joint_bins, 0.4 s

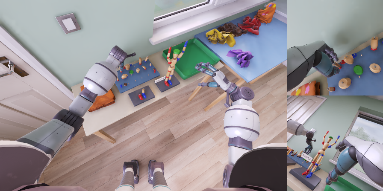R joints 9 21 21 89 116 -69 -88, 593 -354 901, 56 66 -50, 33 38 86, 119, tips 21 -14 152, 30 130 154, 6 130 154. L joints 39 20 -33 87 -1 -81 59, 760 188 795, -1 0 -100, -87 -49 1, 24, tips 21 -36 153, 34 -80 154, 9 -80 155. Torso joints 546. Base. Camera 124 0 1506, 47 0 -88, 1 -100 0

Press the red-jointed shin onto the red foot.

128 128 128 128 128 128 128 255 128 128 128 128 128 128 128 128 128 126 126 127 121 126 135 129 52 128 128 128 128 128 128 128 128 128 128 128 128 128
